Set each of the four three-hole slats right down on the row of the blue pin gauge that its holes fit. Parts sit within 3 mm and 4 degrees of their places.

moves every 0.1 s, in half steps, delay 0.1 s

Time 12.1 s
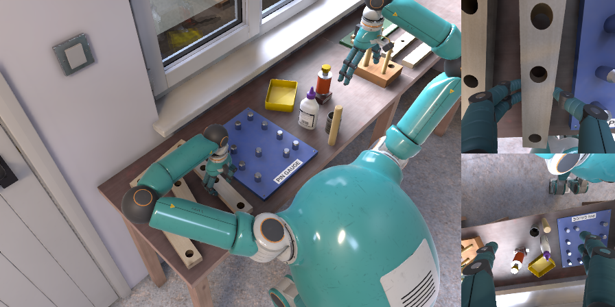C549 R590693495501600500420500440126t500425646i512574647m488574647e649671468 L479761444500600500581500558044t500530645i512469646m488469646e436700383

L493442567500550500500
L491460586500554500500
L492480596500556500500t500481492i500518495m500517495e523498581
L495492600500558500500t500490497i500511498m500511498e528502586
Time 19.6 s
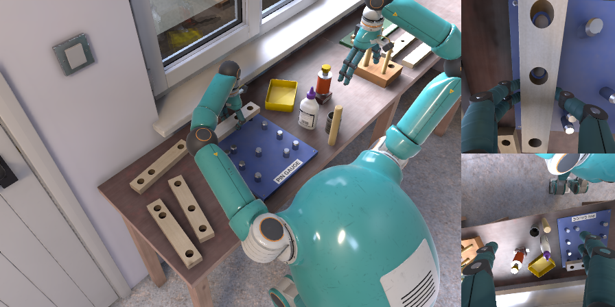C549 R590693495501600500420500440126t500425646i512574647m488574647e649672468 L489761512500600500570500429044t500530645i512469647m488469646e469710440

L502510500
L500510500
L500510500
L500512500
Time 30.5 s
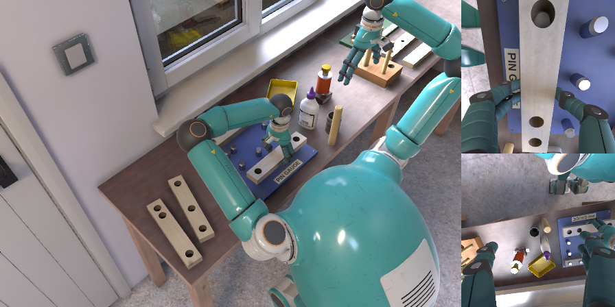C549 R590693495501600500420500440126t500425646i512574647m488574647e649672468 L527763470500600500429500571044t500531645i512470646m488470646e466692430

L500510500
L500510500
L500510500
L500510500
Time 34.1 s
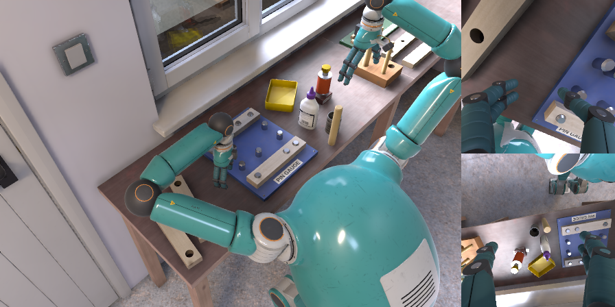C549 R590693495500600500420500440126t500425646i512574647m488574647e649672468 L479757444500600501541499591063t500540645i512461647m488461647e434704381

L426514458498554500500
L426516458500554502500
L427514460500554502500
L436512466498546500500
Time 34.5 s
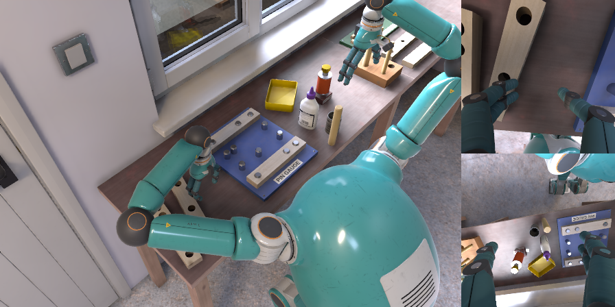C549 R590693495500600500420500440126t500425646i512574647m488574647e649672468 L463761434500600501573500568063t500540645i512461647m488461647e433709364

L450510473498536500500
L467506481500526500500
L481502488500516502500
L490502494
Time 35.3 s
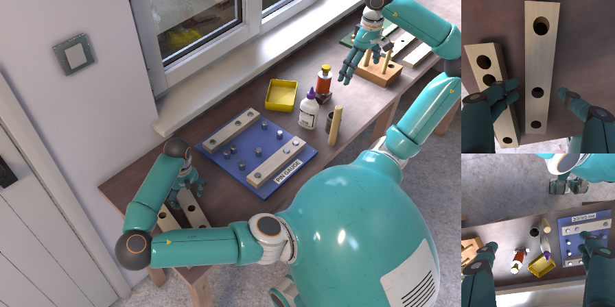C549 R590693495501600500420500440126t500425646i512574647m488574647e649671468 L453763429500600500589500546063t500540645i512461647m488461647e434710356

L500516502
L502528500
L502534500t500496500i500504500m500504500
L500530500t500495500i500505500m500505500
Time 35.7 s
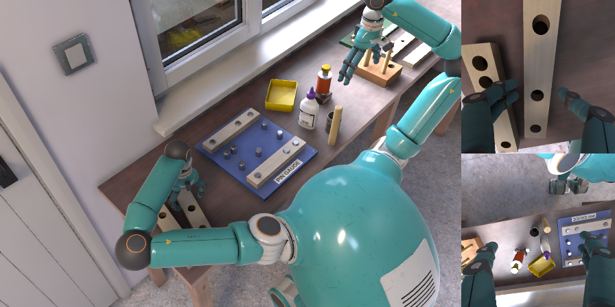C549 R590693495501600500420500440126t500425646i512574647m488574647e649671468 L453766429500600500589500546063t500540645i512461647m488461647e434711357

L500522500t500495500i500505500m500505500
L500512500t500495500i500505500m500505500
Lt500495500i500505500m500505500
Lt500495500i500505500m500505500
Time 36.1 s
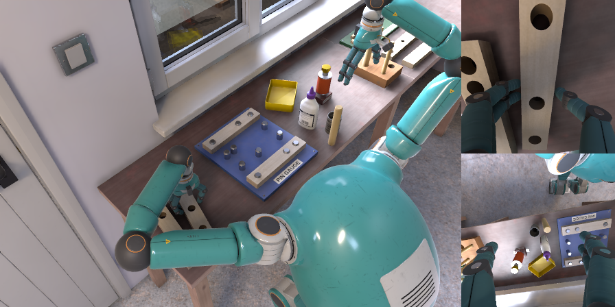C549 R590693495501600500420500440126t500425646i512574647m488574647e649671468 L453771429500600500589500547053t500535645i512466647m488465647e433712357

Lt500495500i500505500m500505500
Lt500495499
Lt500485496i500511497m500511497
L500498500t500475492i500519495m500519495
L500486500t500473491i500521494m500521494
L502468501500502500500t500472490i500522494m500522494e503488503
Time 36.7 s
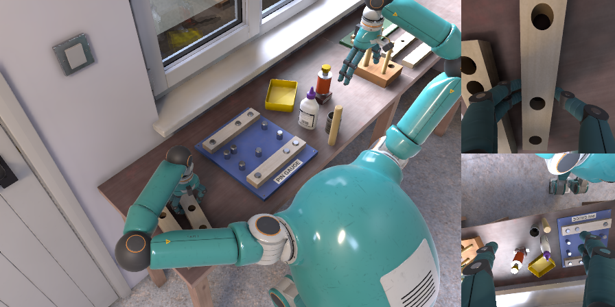C549 R590693495501600500420500440126t500425646i512574647m488574647e649671468 L453771429500600500589500547045t500531645i512469646m488469646e433712357

L513450511500512500500e502482516
L527438527500522500500
L547440544500534500500
L564450561500542500500
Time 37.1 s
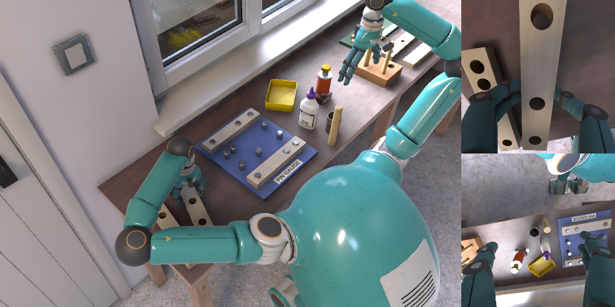C549 R590693495501600500420500440126t500425646i512574647m488574647e649672468 L457759433500600500593500536044t500530645i512469646m488469646e433708364

L576464569500546500500
L578474572500548500500e509484609
L581482574500548500500e518484611
L581486575500546500500e526488613
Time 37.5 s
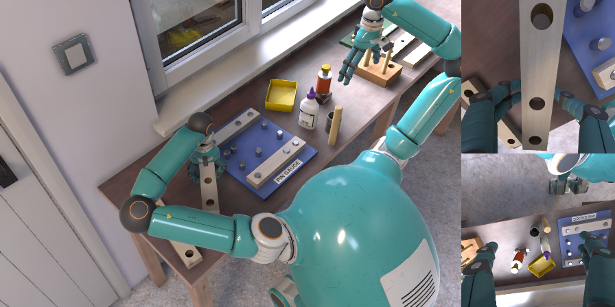C549 R590693495501600500420500440126t500425646i512574647m488574647e649672468 L471753445500600500600500506044t500530645i512469646m488469646e434706382

L581492575500546500500e531494608
L579494574502546500500e540494602
L581496575502548500500
L581498574500546500500
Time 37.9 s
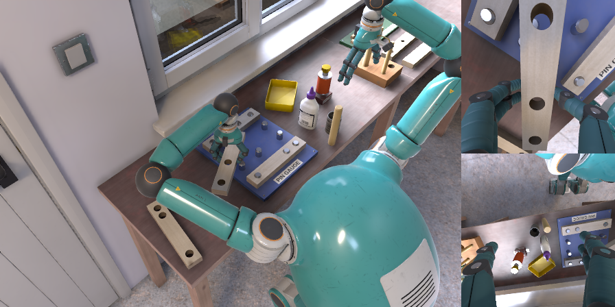C549 R590693495501600500420500440126t500425646i512574647m488574647e649672468 L489750462500600500596500471044t500530645i512469646m488469646e441704406

L581502574500546500500
L578508572501546498500
L570514564501540498500e559508568
L557522552502530500500e552508554
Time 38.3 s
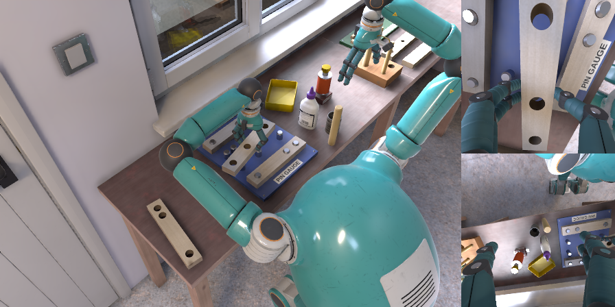C549 R590693495501600500420500440126t500425646i512574647m488574647e649671468 L507751477500600499580500440044t500530645i512469646m488469646e454705426

L536526533502518500500
L516528515
L503518503
hold
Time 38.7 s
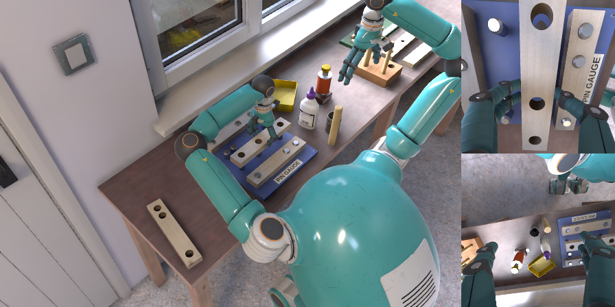C549 R590693495501600500420500440126t500425646i512574647m488574647e649671468 L515756485500600500570500428044t500530645i512469646m488469646e462708434

hold
L500498500
hold
L500504500
L500508498
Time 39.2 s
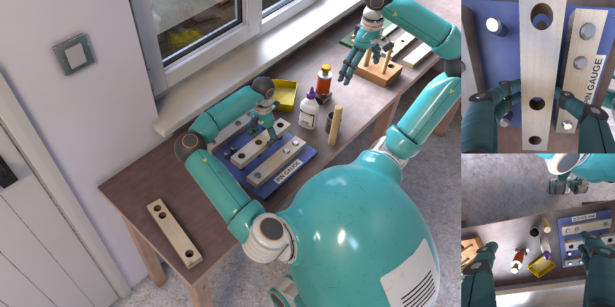C549 R590693495501600500420500440126t500425646i512574647m488574647e649671468 L515757485500600500570500429044t500530645i512469646m488469646e461709434

L500510498
L500510498
L500510498
L500510500
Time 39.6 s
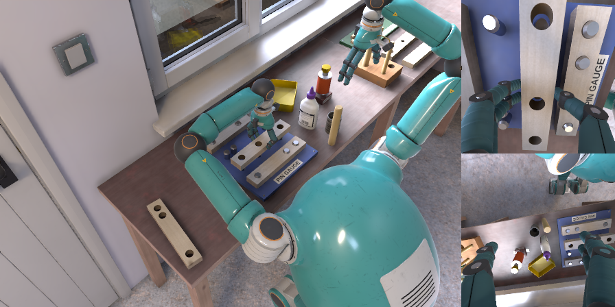C549 R590693495501600500420500440126t500425646i512574647m488574647e649671468 L515759485500600500570500429044t500530645i512469646m488469646e461710434

L500510500
L502510500
L500510500
L500510500
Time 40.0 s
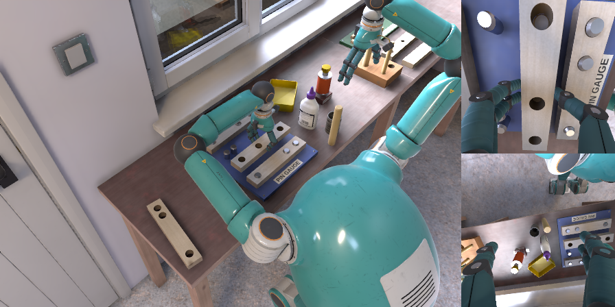C549 R590693495501600500420500440126t500425646i512574647m488574647e649671468 L515762485500600500570500429044t500530645i512469646m488469646e460711434

L500510500
L500512500
L500512500
L500510500
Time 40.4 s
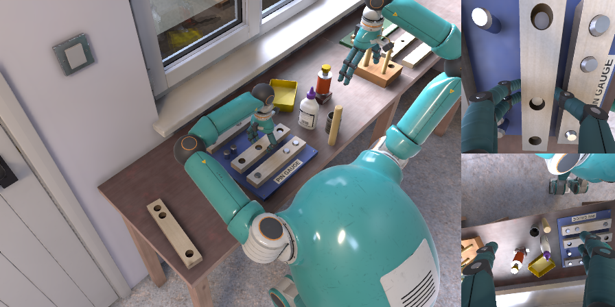C549 R590693495501600500420500440126t500425646i512574647m488574647e649671468 L515764485500600500570500429044t500530645i512469646m488469646e460712434

L500510500
L500510500
L500510500
L500510500t500480494i500517496m500517496
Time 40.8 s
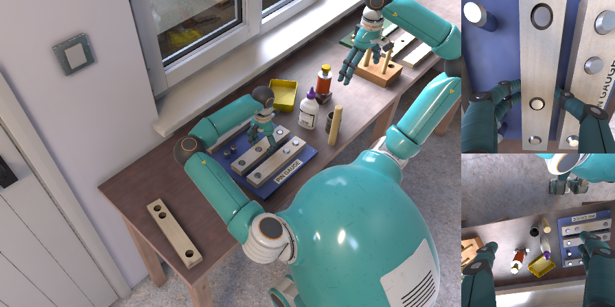C549 R590693495501600500420500440126t500425646i512574647m488574647e649671468 L515766485500600500570500429044t500530645i512469646m488469646e460714434

Lt500493498i500506499m500506499
Lt500501500i500499500m500499500
Lt500502500i500498500m500498500
Lt500503500i500497500m500497500
Li500497500m500497500
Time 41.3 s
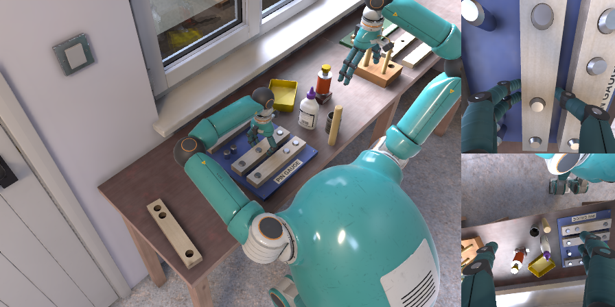C549 R590693495501600500420500440126t500425646i512574647m488574647e649671468 L515767485500600500570500429048t500533645i512468646m488468646e460714434

hold
Lt500501500i500499500m500499500
hold
Lt500501500
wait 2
L500486500
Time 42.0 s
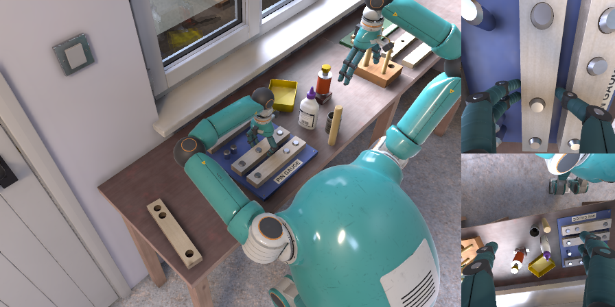C549 R590693495501600500420500440126t500425646i512574647m488574647e649671468 L515767485500600500570500429053t500535645i512465646m488465646e460714434

L497470497
L484452483
L468444467500498500500t500505500i500496500m500496500
L450454446500490500500i500495500m500495500e456468445
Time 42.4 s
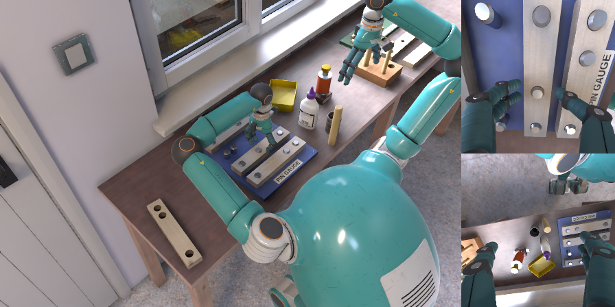C549 R590693495500600500420500440126t500425646i512574647m488574647e649671468 L513760482500600500570500429053t500536645i512465646m488465646e459711433

L437474431498478500500
L428488422498466500500
L426494421500460500500
L428498422500456500500
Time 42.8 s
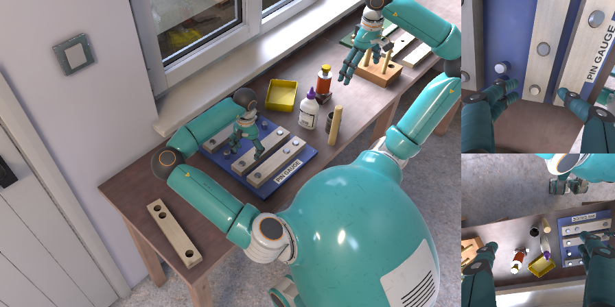C549 R590693495500600500420500440126t500425646i512574647m488574647e649672468 L497754465500600501585500447062t500540645i512461646m488461646e444707413

L428502422498456500500
L426504421498456500500e460496392
L426504421498456500500e468498388
L428506422498456500500e476502387
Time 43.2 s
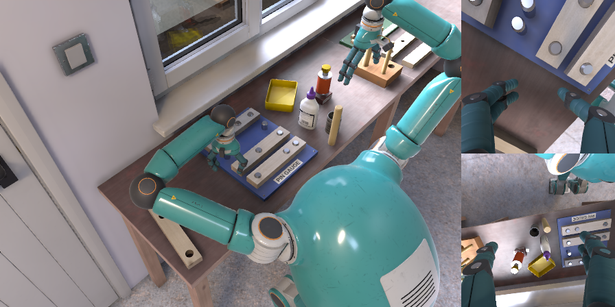C549 R590693495500600500420500440126t500425646i512574647m488574647e649672468 L481755448500600501597500478063t500540645i512461646m488461646e435707390

L428508422498456500500e485502382
L426508423498456500500
L428506422500458500500
L428508422500458500500
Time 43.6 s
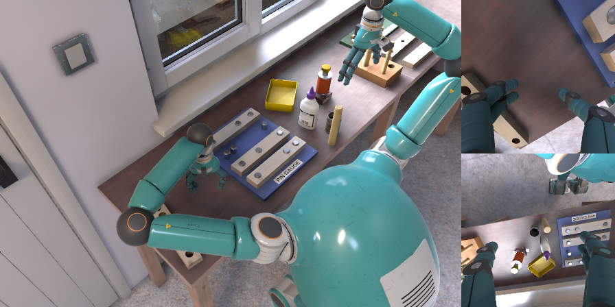C549 R590693495500600500420500440126t500425646i512574647m488574647e649672468 L465757432500600500599500510063t500540645i512461646m488461646e433708364

L428510420498456500500
L426510423498456500500
L429512424498458500500
L439514434500462502500
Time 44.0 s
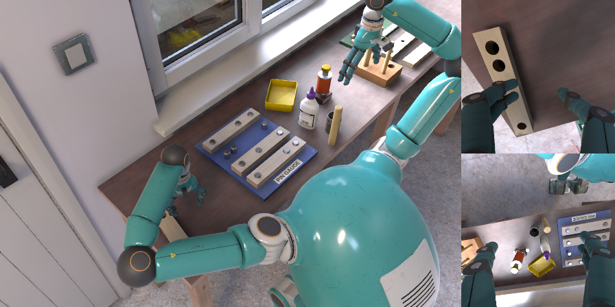C549 R590693495500600500420500440126t500425646i512574647m488574647e649672468 L451759417501600500592499538063t500540645i512461646m488461646e437709346

L450514446500470502500
L467514465498480500500
L481514480498486500500
L492508492
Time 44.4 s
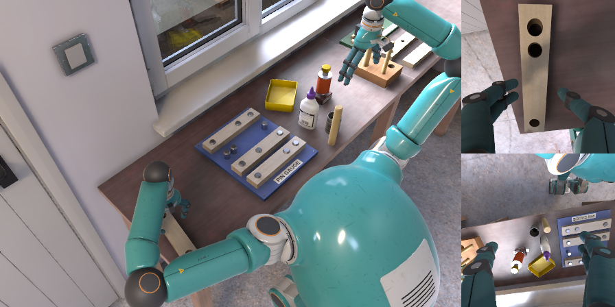C549 R590693495500600500420500440126t500425646i512574647m488574647e649672468 L442762406500600500582500557063t500540645i512461646m488461646e445709332

hold
hold
L500508502
L500518502
L500528500
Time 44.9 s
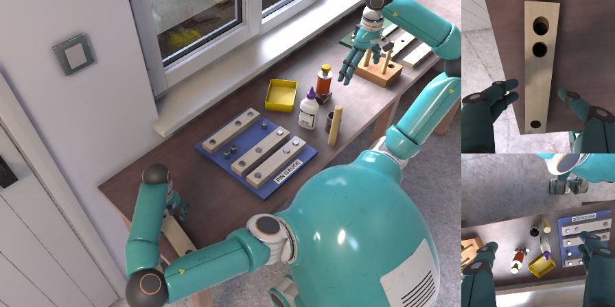C549 R590693495501600500420500440126t500425646i512574647m488574647e649672468 L441763406500600500582500558063t500540645i512461646m488461646e445709332

L500534500t500496500i500504500m500504500
L500530500t500495500i500505500m500505500
L500522500i500505500m500505500
L500512500t500495500i500505500m500505500
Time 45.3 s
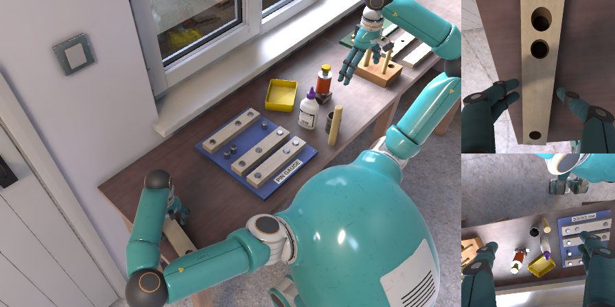C549 R590693495501600500420500440126t500425646i512574647m488574647e649672468 L441770406500600500582500558056t500537645i512464646m488464646e445709332

Li500505500m500505500
Lt500496500i500505500m500505500
Lt500496500i500505500m500505500
Li500503500m500503500
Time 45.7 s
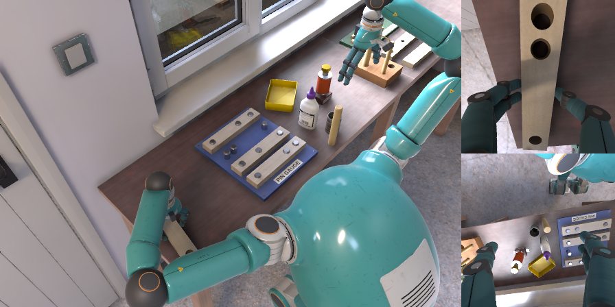C549 R590693495501600500420500440126t500425646i512574647m488574647e649672468 L441771406500600500582500558047t500533645i512469647m488469647e445709332

Lt500486497i500510498m500510498
L500498500t500476492i500518495m500518495
L500486500t500473491i500520494m500520494
L503470505t500473491i500522494m500522494
L517454527
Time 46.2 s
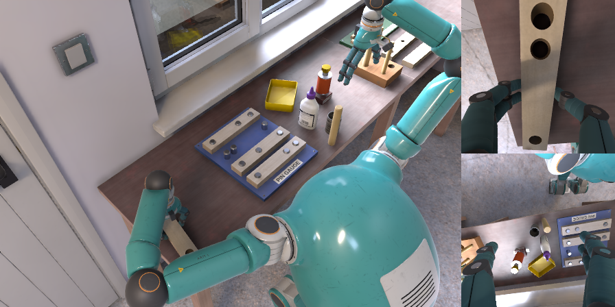C549 R590693495501600500420500440126t500425646i512574647m488574647e649672468 L442768406500600500582500558044t500531645i512469646m488469646e445709332

L533448552500496500500
L543454570500480500500
L551466578500464500500e460500592
L555476586500454500500e466490600
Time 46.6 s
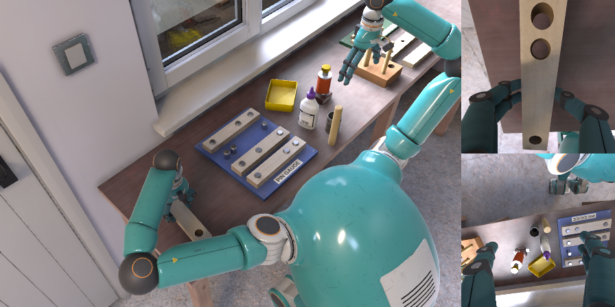C549 R590693495501600500420500440126t500425646i512574647m488574647e649671468 L449759418500600500576500565044t500531645i512470646m488470646e439709342

L558480589500448500500e473490611
L558484591500444500500e482490615
L558488591501444498500
L558488591502444500500
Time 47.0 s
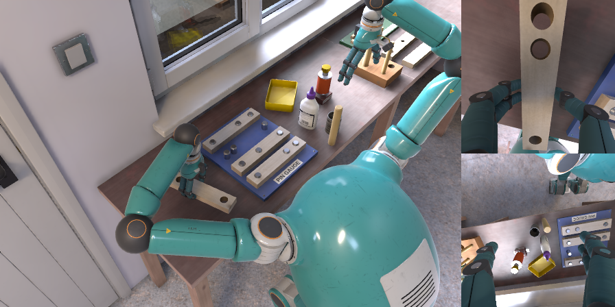C549 R590693495501600500420500440126t500425646i512574647m488574647e649672468 L463755440500600499541501591044t500531645i512470646m488470646e433707372

L558488591502444500500
L558490591502444500500
L558492589502444500500e530480602
L558492589500444500500
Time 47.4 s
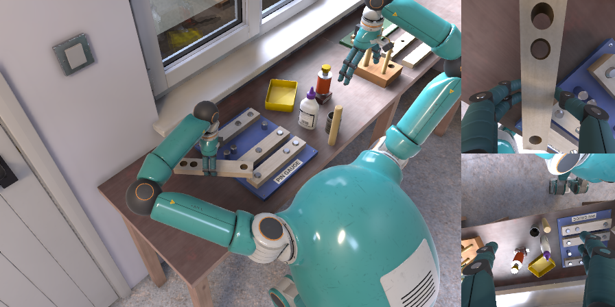C549 R590693495501600500420500440126t500425646i512574647m488574647e649671468 L476753459500600500500500600044t500531645i512470646m488470646e437704396

L558492591500444500500
L558496591502446500500
L558498589502446500500
L558498589502446500500
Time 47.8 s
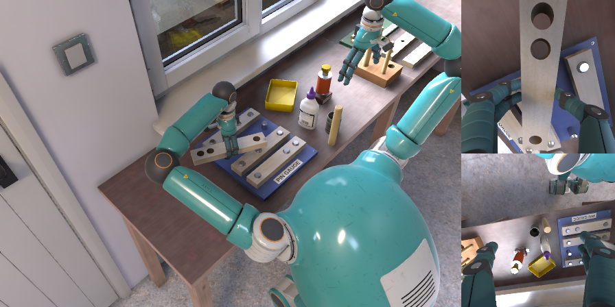C549 R590693495501600500420500440126t500425646i512574647m488574647e649671468 L487752476500600499465501594044t500531645i512470646m488470646e445702412

L555504586502448500500
L548510575502456500500
L539516561500466500500e553500549
L523522538500482500500
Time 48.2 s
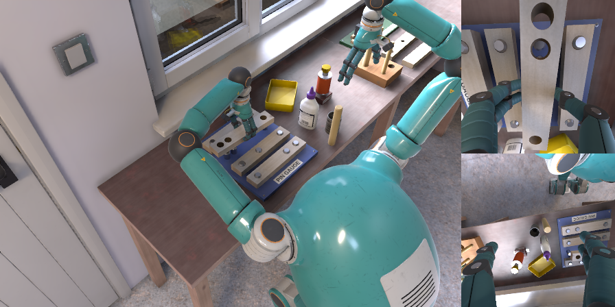C549 R590693495501600500420500440126t500425646i512574647m488574647e649672468 L500754495500600499432501573044t500531645i512470646m488470646e462701431

L512524518502494501500
L503516505
hold
hold
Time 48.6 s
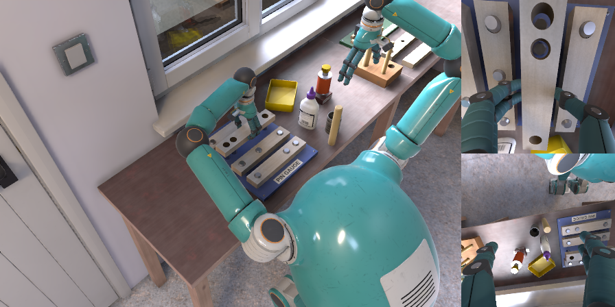C549 R590693495501600500420500440126t500425646i512574647m488574647e649672468 L501757497500600500430500572044t500531645i512470646m488470646e463702433

hold
L500502500
L500506498501500498500
L500510498
L500510498
L500510500
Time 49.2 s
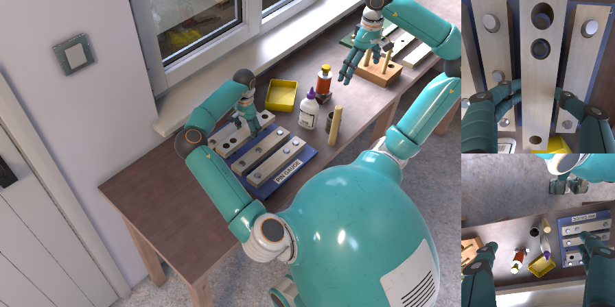C549 R590693495501600500420500440126t500425646i512574647m488574647e649672468 L501759497501600501430500572044t500531645i512470646m488470646e462704433

L500510500
L500510500
L500510500
L500510500
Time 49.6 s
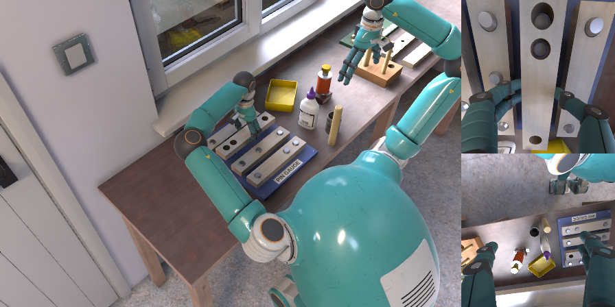C549 R590693495501600500420500440126t500425646i512574647m488574647e649672468 L501761497501600501430500572044t500531645i512470646m488470646e462705433

L500512500
L500512500
L500510500
L500510500
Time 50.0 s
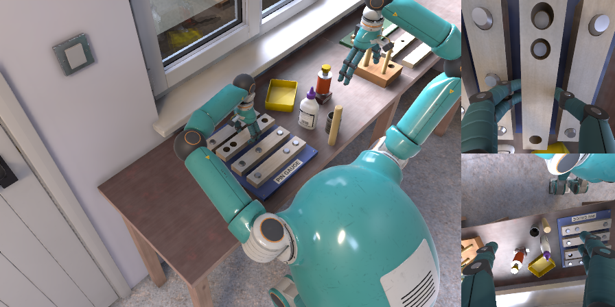C549 R590693495501600500420500440126t500425646i512574647m488574647e649672468 L501763497501600501430500572044t500531645i512470646m488470646e462706433

L500510500
L500510500
L500510500
L502510500
